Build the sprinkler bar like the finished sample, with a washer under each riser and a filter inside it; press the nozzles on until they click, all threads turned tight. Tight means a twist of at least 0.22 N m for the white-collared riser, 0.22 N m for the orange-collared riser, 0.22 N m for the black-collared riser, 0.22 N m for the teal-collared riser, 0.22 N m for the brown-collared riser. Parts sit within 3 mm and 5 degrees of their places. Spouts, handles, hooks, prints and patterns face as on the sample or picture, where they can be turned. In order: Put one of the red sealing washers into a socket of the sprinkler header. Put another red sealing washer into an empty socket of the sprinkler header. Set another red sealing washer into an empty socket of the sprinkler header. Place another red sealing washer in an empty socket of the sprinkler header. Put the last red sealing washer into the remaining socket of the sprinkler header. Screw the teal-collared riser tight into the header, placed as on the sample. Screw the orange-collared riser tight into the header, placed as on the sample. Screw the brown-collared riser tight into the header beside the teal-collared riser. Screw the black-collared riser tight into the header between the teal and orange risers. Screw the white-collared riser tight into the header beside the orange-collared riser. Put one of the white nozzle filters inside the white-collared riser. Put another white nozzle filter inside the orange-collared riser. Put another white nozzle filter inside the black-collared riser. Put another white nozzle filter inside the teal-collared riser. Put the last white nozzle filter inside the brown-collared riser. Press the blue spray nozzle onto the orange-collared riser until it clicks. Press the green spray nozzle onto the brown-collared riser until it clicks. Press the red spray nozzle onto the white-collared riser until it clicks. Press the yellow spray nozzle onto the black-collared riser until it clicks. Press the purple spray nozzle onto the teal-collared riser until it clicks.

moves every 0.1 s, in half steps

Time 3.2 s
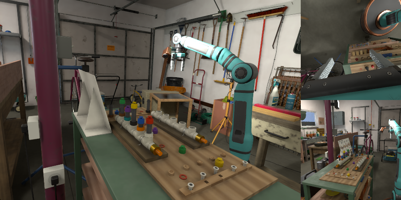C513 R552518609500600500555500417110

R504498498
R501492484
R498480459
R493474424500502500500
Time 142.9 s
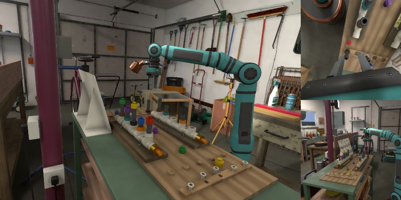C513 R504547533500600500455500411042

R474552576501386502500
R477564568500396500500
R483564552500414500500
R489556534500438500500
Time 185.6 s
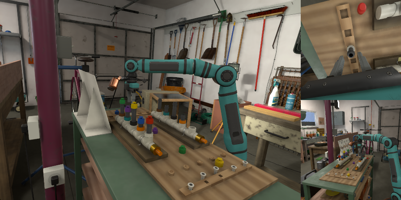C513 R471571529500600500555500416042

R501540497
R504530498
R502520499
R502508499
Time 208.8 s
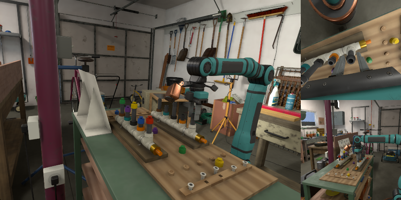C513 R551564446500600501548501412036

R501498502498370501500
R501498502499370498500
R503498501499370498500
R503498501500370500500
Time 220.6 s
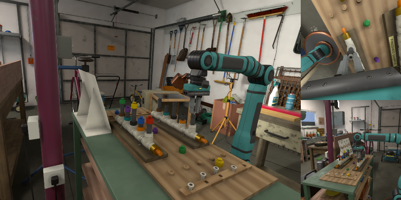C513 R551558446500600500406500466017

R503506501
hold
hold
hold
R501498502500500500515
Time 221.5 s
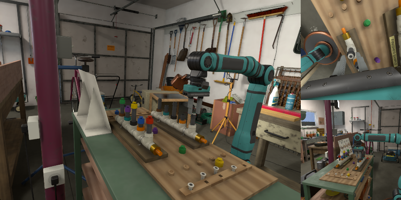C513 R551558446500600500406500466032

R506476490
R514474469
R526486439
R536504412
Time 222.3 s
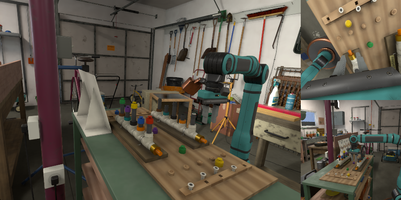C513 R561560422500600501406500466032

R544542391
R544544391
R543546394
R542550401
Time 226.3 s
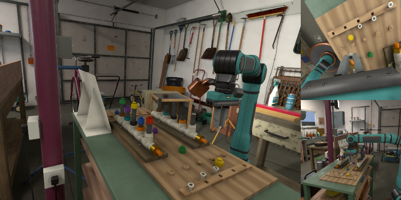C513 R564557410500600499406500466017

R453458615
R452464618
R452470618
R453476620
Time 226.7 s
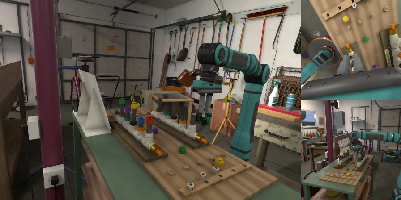C513 R555551430500600499406500466017

R453482620
R451490621
R454504613
R459518601
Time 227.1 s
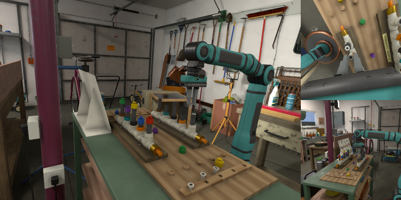C513 R546549451500600499406500466017

R472528573
R483532543
R491526519
R497518508
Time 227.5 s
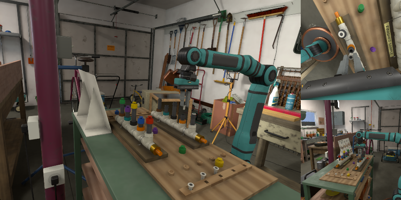C513 R542554461500600499406500466017

hold
R503502501
hold
hold
hold
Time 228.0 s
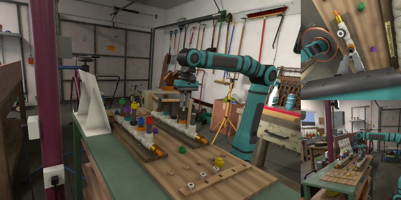C513 R542555461500600500406500466017

R502510499
R502520499
R502528499
R503530501
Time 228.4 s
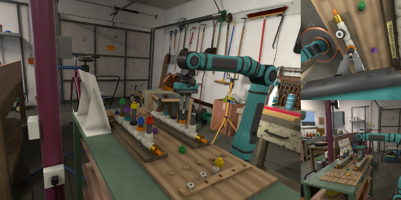C513 R542559461500600500406500466017

R503528501
R503526501
R503520501
R500514500
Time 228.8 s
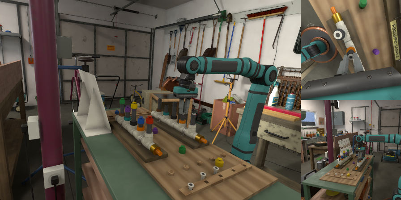C513 R542564461500600500406500466017

hold
hold
R503500501
hold
hold
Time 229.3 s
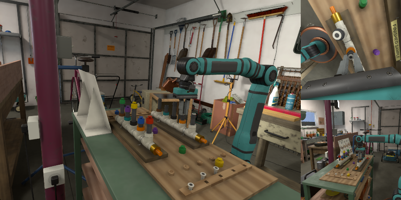C513 R542565461500600500406500466017

R503498501500500500515
hold
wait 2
R502494499
R503470496
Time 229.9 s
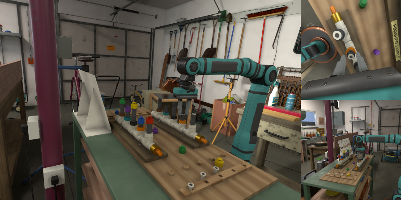C513 R542565461500600500406500466032

R503448488
R510436455
R516444422
R522466392
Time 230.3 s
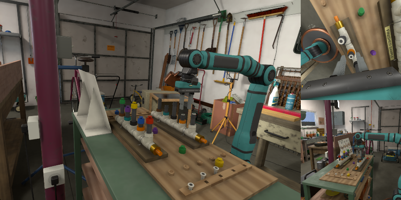C513 R543555454500600500406500466032

R527490379
R529512374
R529522374
R529532374
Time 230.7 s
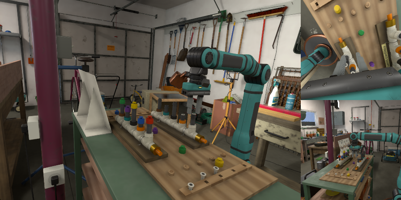C513 R548556432499600500406500466032

R527538374
R528544376
R527548379
R528552381
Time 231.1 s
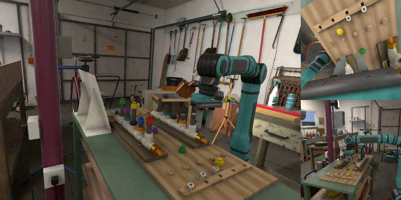C513 R553563410500600501406500466032

R524554382
R524556391
R521556404
R518550430
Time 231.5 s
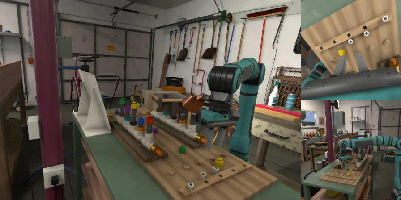C513 R557573390500600500406500466032

R510542455
R506526480
R501514493
hold
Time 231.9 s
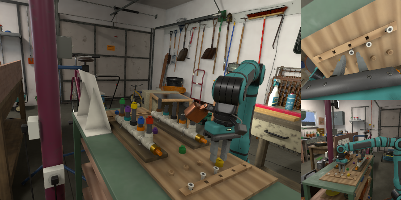C513 R558579384500600500406500466032

R501500502
hold
hold
hold
R499512503
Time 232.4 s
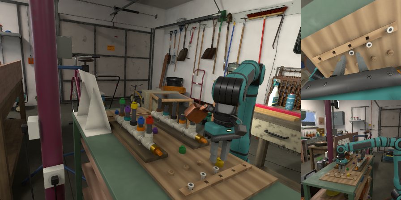C513 R558580384500600500406500466032

R497526504
R497534504
R499530503
R501522502
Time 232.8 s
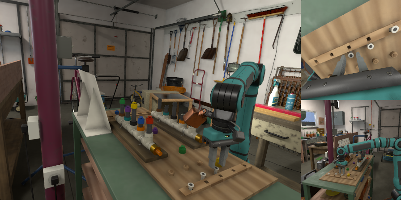C513 R558585384500600500406500466032

R501514502
hold
hold
hold
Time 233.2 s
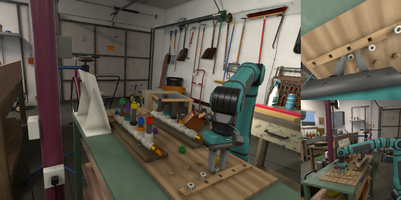C513 R558587384500600500406500466032

R501498502500500500483
hold
hold
hold
R502494504
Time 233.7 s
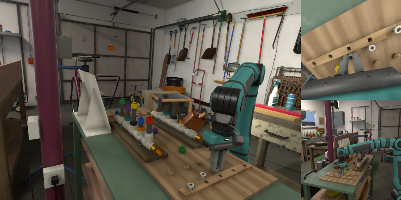C513 R558587384500600500406500466017

R501472502500500500497
R501446506
R494422525
R486412551
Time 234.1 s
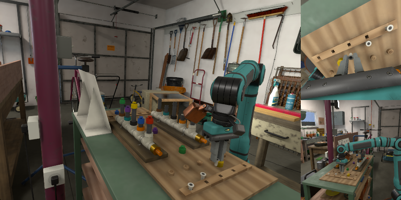C513 R557578386500600500406500466017

R480416580
R475424598
R474432609
R471438613
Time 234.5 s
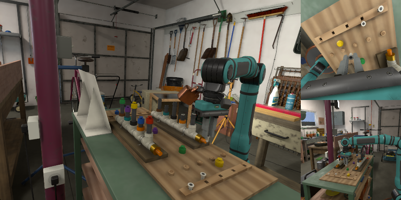C513 R553566400500600500406500466017

R471444617
R471448617
R472450619
R470450620
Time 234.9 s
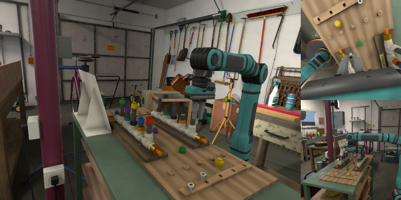C513 R547555424500600499406500466017

R470454620
R470456620
R470458620
R469460623
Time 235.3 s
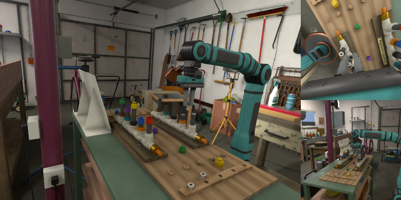C513 R542548445500600499406500466017

R469462623
R469466623
R471472617
R473480608
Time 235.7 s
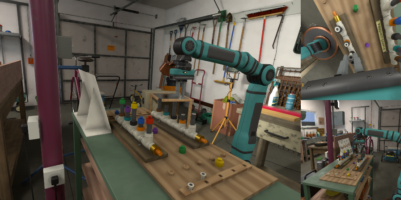C513 R536542466500600499406500466017

R480490585
R486502560
R493508532
R498508514
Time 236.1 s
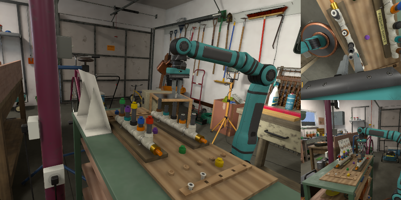C513 R533542476500600500406500466017

R500504504
hold
R502500499
hold
hold
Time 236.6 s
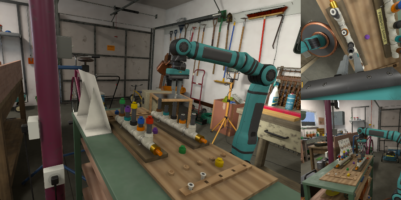C513 R533543476500600500406500466017

hold
R503510501
R502520499
R504528498
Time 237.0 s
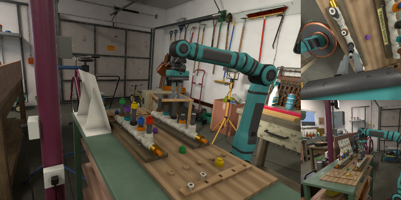C513 R533546476500600500406500466017

R502530499
R502528499
R503526501
R503520501
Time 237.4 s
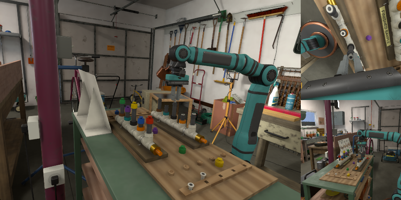C513 R533551476500600500406500466017

R503514501
hold
R502502499
hold
hold
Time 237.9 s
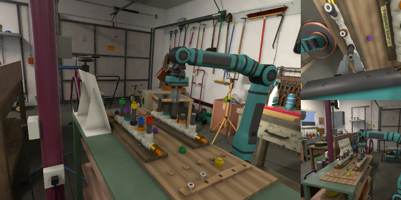C513 R533553476500600500406500466017

hold
R501498502500500500515
hold
hold
